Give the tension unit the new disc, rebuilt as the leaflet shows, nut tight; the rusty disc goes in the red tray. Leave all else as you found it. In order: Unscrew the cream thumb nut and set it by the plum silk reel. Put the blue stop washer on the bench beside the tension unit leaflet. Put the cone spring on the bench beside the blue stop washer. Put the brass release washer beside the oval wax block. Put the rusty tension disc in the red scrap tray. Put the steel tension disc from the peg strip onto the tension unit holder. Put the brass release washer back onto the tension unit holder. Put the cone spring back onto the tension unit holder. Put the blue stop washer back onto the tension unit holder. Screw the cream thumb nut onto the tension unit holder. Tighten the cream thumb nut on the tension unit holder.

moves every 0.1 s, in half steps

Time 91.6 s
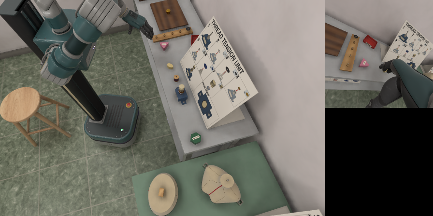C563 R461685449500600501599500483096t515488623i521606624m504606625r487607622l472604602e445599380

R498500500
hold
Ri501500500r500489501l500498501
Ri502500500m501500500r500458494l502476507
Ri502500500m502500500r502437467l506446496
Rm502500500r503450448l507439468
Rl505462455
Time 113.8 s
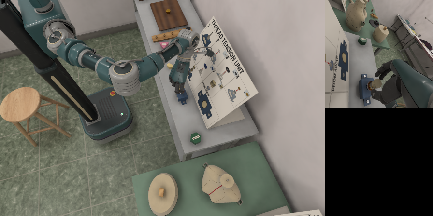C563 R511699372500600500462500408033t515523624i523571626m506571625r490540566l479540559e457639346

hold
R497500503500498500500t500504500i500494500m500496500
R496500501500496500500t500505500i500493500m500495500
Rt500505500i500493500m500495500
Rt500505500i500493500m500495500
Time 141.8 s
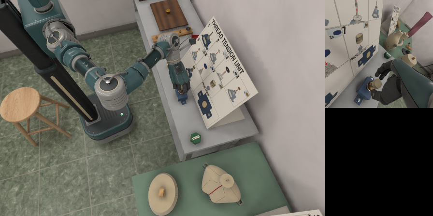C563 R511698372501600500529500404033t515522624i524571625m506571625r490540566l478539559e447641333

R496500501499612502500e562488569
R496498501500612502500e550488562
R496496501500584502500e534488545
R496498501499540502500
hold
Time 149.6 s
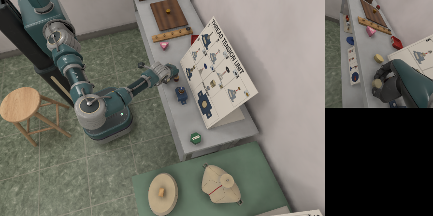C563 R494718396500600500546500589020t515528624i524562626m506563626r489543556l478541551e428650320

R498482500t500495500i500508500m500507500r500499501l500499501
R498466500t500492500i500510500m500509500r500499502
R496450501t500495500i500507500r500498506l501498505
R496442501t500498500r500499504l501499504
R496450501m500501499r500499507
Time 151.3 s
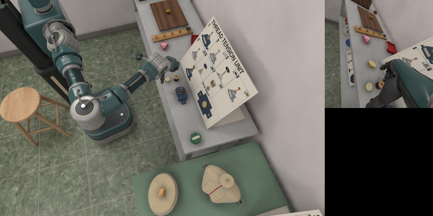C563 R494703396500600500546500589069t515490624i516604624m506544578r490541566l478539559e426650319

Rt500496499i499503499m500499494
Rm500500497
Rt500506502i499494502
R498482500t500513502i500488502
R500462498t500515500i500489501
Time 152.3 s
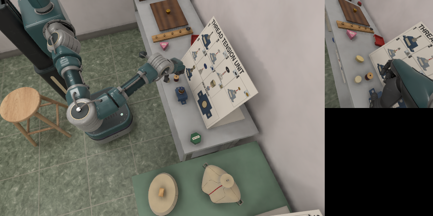C563 R500696387500600500562500578033t516512613i516578610m506544574r490541566l478539559e423651317

R543498440500538500500t501512494i501491498
R541500441500538498500t499503498i500499499m500500499r500500499
R538498445500536498500i500499500m501500500r500499500
R527506460500526498500t500501500i500498500m500499500
R514516480500514498500t501503499m500500501
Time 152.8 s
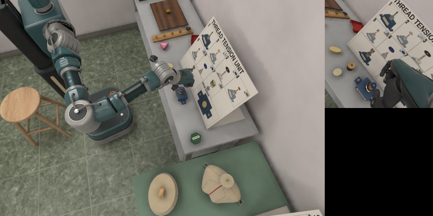C563 R511698372500600501584499554021t516521607i517571608m506543574r490540566l478539559e421652316

R502516493t501504500
Rt500502499i500498499m500500499
Rt500506499i501494498m500500497r500501498l501500498
Rt500501500i500501500m500500499r500501500l501500500
Ri500502501m500500501
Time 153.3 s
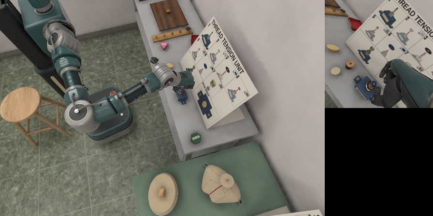C563 R511699372501600500584499554014t517526606i518566606m506543573r490540565l479539558e420652316

R498510500r500500501
R498524500l500500501
R498528500
R497522503
R497512503
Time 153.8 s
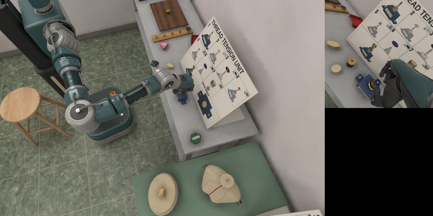C563 R511705372501600500584499554017t517524606i517569608m506543574r490540566l479539560e421652316

hold
R498498500
hold
Rt501501500i500498500
R496498501500502500500t501505500i500495500
hold
Ri500495500
Rt500502500i501495500
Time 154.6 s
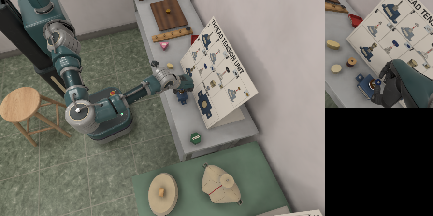C563 R511705372501600500585499553010t518529606i518564608m506543574r490540566l479539560e420652316

R499500502500498500500i501495500
Rt500502500i501495500
R498498500t500503500i500495500
Rt500499500i500499500
Rt500502498i500498498m500500499r500500499l500500499
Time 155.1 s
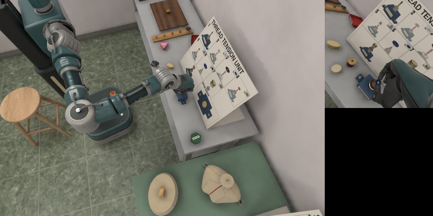C563 R511705372501600500584499554005t517531607i518559609m506543574r490540566l479539560e421652316

Rt501503498i501497497m500500497r500500497l500500497
Rt500503499
Rt500504499i501495498m500500497r500500497l501500497
Rt500504498i501494497m500500497r500500497l501501498
Ri501493497m500500497l501501498
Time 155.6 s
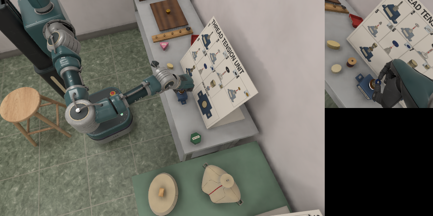C563 R511705372501600500584499554005t518532607i518560608m506543570r490540562l479540556e421652316

R497492503t500505497m500500497r500500497l500501498
R496484501
R498478500m500500497r500501497l500500498
R498476500
R499482502m500500497r500501498l500501498
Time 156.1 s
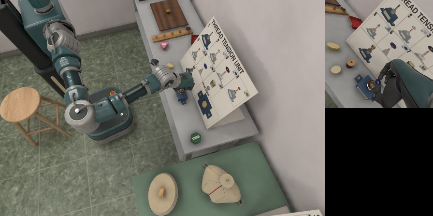C563 R511702371501600500584499554004t518532607i518560608m506544566r490541559l478541553e420652316

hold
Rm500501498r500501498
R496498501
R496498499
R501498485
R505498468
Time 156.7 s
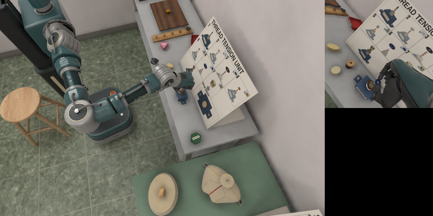C563 R512700371501600500584499554005t518532607i518560608m506545563r490542556l478542551e420652316

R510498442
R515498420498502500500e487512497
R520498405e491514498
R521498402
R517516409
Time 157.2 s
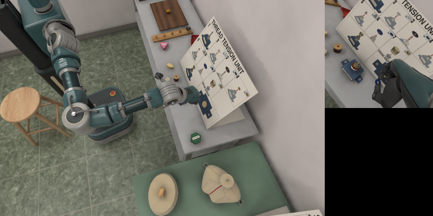C563 R515700352500600500585500553005t518532607i518560608m506545563r490542556l478542551e417654315

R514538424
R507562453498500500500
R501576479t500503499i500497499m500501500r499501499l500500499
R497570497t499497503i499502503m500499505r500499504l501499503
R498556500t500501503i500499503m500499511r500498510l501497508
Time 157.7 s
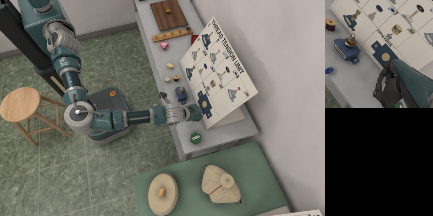C563 R518714338499600499585501553000t518538604i519552605m506545563r490542556l478542551e419653316

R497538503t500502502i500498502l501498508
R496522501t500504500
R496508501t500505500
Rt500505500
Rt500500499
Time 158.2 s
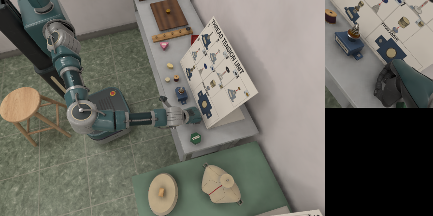C563 R518722338500600499585501553000t518540607i519552608m507544574r490540566l479539559e420653316

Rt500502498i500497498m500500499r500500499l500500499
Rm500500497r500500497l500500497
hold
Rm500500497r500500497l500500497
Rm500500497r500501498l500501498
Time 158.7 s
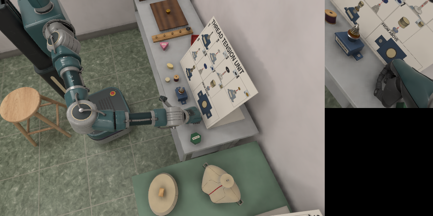C563 R518722338500600499585501553000t517540606i519551608m507544571r490540563l479539557e420653316

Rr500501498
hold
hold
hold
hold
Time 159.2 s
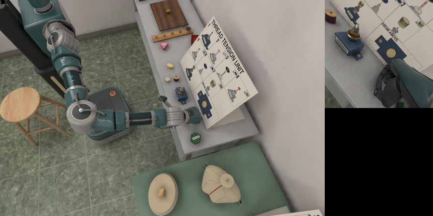C563 R518722338500600499585501553000t517540606i519551608m507544568r490541561l478540555e420653316

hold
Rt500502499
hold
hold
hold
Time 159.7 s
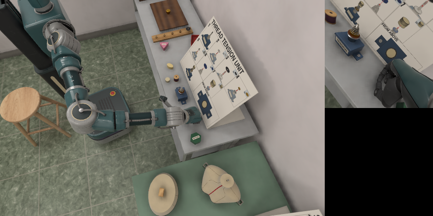C563 R518722338500600499585501553000t517540606i519551608m507544568r490541561l478540555e420653316

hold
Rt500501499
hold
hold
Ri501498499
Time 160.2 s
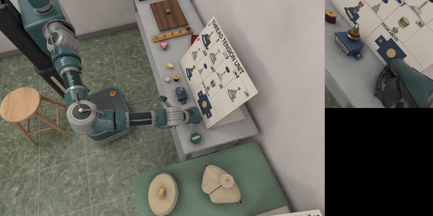C563 R518722338500600499585501553000t517539606i519551607m507544568r490541561l478540555e420653316

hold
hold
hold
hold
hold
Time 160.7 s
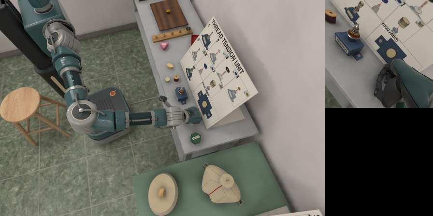C563 R518722338500600499585501553000t517539606i520551607m507544568r490541561l478540555e420653316

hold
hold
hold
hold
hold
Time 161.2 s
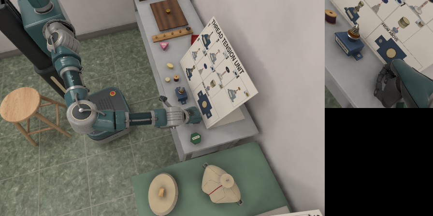C563 R518722338500600499585501553000t517539606i520551607m507544568r490541561l478540555e420653316

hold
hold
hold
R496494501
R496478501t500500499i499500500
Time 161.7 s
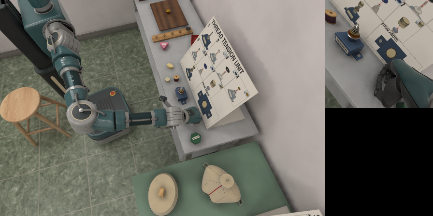C563 R518722338500600499585501553000t517539606i520551607m507544568r490541561l478540555e420653316

R496460501t500493502i499508501m500500503r500500502l500500502
R486440503t500487502i498517501m500500505l501498503
R470432505499500502500t500486501i498517500m500500502r500500502l501499504
R442448508497500511500t500491500m500500503r500500502
R420472511497500519500t500496499r500500502
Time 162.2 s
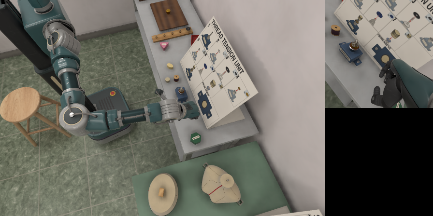C563 R512709339497600498585503553016t517525607i517569608m507544572r490541564l479539559e414655314

R404486513495500522500t500499499r500500502
R397490515495500522500e444520489
R395492516495500522500r500499501e442522491
R395492516496500524500
R395492516494500524500
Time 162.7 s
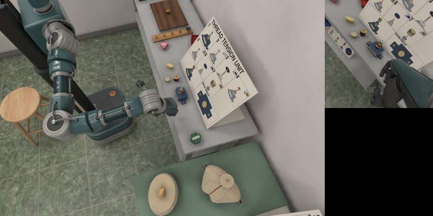C563 R486706343478597494583522552017t517524606i517570608m507544574r490540566l479539559e398659312

R395492516494498524500
R399492515495498522500e448508498
R409494514497500521500
R431496511498500517500
R453498509499500513500
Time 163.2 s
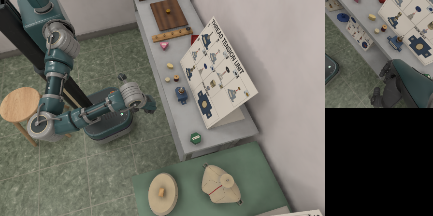C563 R462704345463592490578537551017t517524606i517570608m507544574r490540566l479539559e386660311

R475500506
hold
R499498502
hold
R498498500499500502500
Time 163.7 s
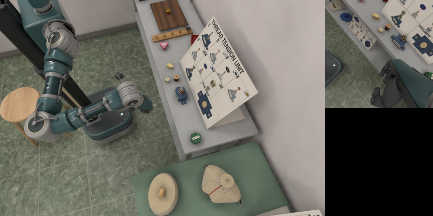C563 R458703346459591490576540551017t517524606i517570608m507544574r490540566l479539559e384659311

R492498500497500511500
R483496498493500522500
R479494497491500531500
R478494495492500533500
R476496496492500533500e535488500
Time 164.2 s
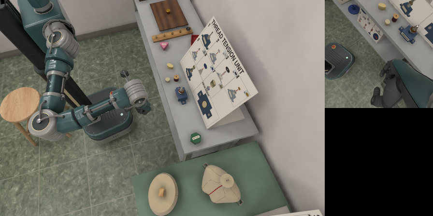C563 R453702344440578485565559548017t517524606i517570608m507544574r490540566l479539559e390655311

R476496496492500533500
R474494496492500533500
R474496496492500533500e535466502
R474496496492498533500e533460500
R476496496491498531500e533468502
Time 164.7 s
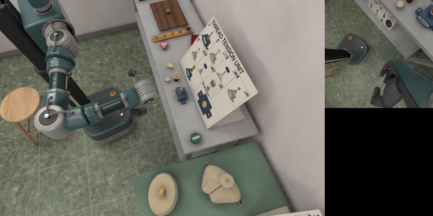C563 R445700343420556479543579543017t517524606i517570608m507544574r490540566l479539559e399649311

R476496496491500529500
R479496497492500527500
R487498497496500516500
hold
Re503482503
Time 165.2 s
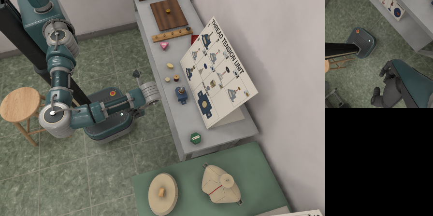C563 R442699342412542478531586540017t517524606i517570608m507544574r490540566l479539559e403646311

R497500503500500500500
R497500503
hold
R500500500500500498500
R501504504503500487500
R500508508506500476500
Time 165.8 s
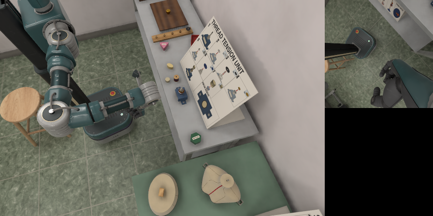C563 R442700342414545478534585541017t517524606i517570608m507544574r490540566l479539559e402644311

R498510511509500469500
R500512510510500465500
R501514512510500465500
R500514510508500465500e439514496
R500514510508500465500
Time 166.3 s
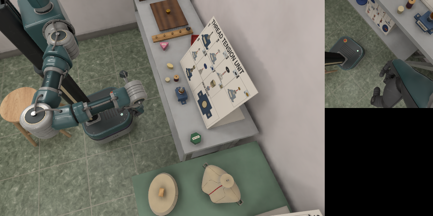C563 R443704344429568482555570546017t517524606i517570608m507544574r490540566l479539559e389645310

R500514510510502465500
R500514510510502465500
R500514510510500465500
R500516510510500465500
R500516510510500465500e430530515
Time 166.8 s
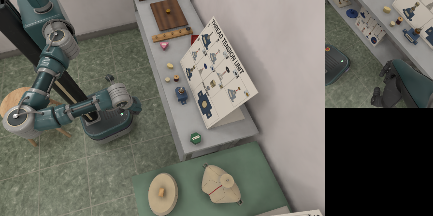C563 R444709347457590489575542551017t517524606i517570608m507544574r490540566l479539559e372649312

R500516510508500465500e432536519
R500516510508500467500e435538522
R500516510510500467500e434536526
R500516510510500465500e433522529
R498516511508500467500e441506527
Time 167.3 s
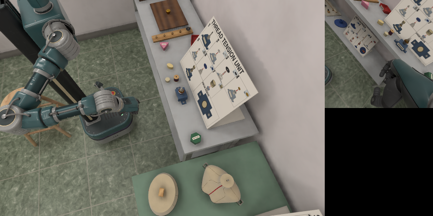C563 R446713349484599496583516553017t517524606i517570608m507544574r490540566l479539559e354657318

R500514508508500473500e462458513
R499510506504500484500e486450503
R500504502e498470499
hold
hold
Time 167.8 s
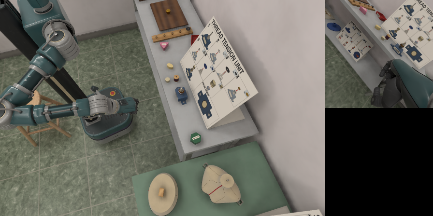C563 R446716350500600500584500554017t517524606i517570608m507544574r490540566l479539559e349650320

hold
hold
R503500503
R503502505
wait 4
R500504502
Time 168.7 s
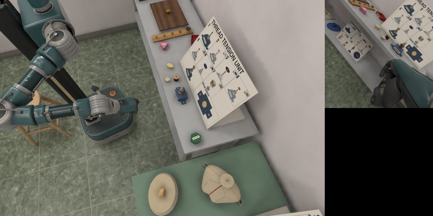C563 R447716351500600500584500554017t517524606i517570608m507544574r490540566l479539559e350650320

R500512502e500516500
R500520502e500526500
R500526502e498530499
R501532504e500532498
R501538504e500538498
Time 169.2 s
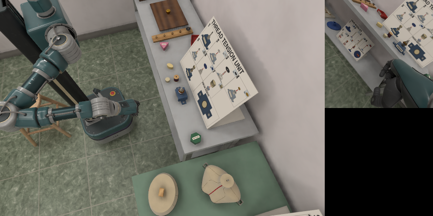C563 R446722351500600500584500553017t517524606i517570608m507544574r490540566l479539559e350656320

R501544504e500544498
R500550502e500550498
R502554501e501550498
R502552501e501548498
R500548502e500544498
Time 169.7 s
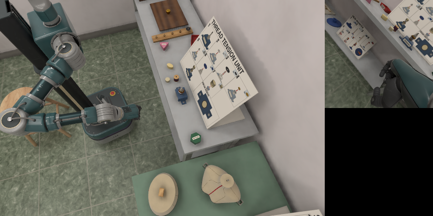C563 R447735351500600500584500554017t517524606i517570608m507544574r490540566l479539559e350668319

R500546502e500548500
R500532502e500536500
R501522504e500522498
R501530504e501530498
R500540502e498542499
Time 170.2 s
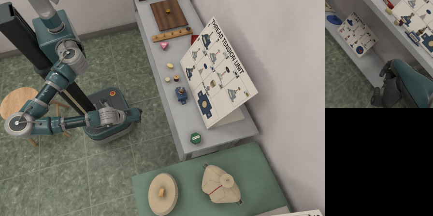C563 R447745351500600500584500554017t517524606i517570608m507544574r490540566l479539559e350677319

R500544502e500550500
R500546502e500550500
R500536502e500540500
R500530502e500528498
R500538502e501534498
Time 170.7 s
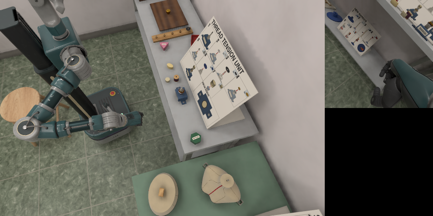C563 R447755351500600500584500553017t517524606i517570608m507544574r490540566l479539559e350688320

R501546504e500546498
R500548502e500552500
R500540502e500544500
R500532502e496544501
R500536502e500534498
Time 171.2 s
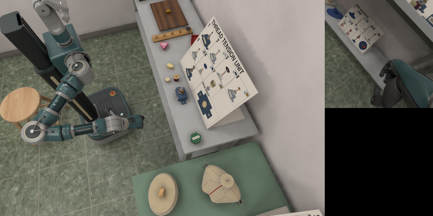C563 R447766351500600500584500554017t517524606i517570608m507544574r490540566l479539559e350699320

R500542502e501536498
R500542502e500538498
R500540502e500544500
R500536502e500540500
R500530502e500528498
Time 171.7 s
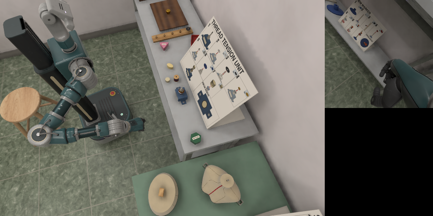C563 R447776351500600500584500554017t517524606i517570608m507544574r490540566l479539559e350709320

R500534502e500532498
R500542502e500544498
R500546502e500552500
R500546502e500548500
R500532502e500534500
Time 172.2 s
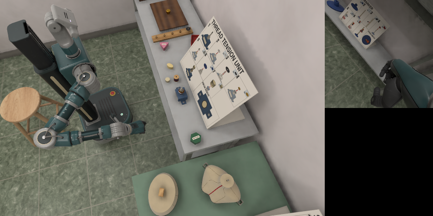C563 R446787351500600500584500554017t517524606i517570608m507544574r490540566l479539559e350720320

R500518502e500518498
R500530502e501528498
R500544502e500544498
R502548501e496562501
R500538502e500544500
